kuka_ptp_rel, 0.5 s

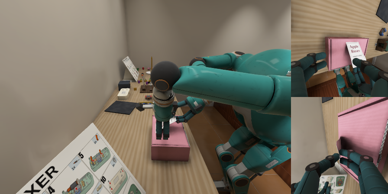R joints 117 6 -83 81 -142 91 102, 540 200 145, 82 3 -58, -58 -2 -82, 0, tips 0 -8 144, 12 7 144, -12 6 144. L joints 100 73 -65 63 -63 90 -74, 599 318 183, 0 -42 -91, 0 -91 42, 60, tips 0 39 137, 12 -39 139, -12 -38 139. Torso joints 418. Base. Camera 620 730 479, 8 -91 -40, -100 -7 -3

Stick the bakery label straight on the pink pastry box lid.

R: PTP_REL {A1 -2.29, A2 -1.37, A3 -2.11, A4 1.07, A5 -2.03, A6 0.60, A7 2.87}
R: GRIP(0.4)
L: PTP_REL {A1 0.01, A2 -0.04, A3 -0.01, A4 -0.06, A5 -0.01, A6 0.01, A7 -0.02}
L: GRIP(60.2)
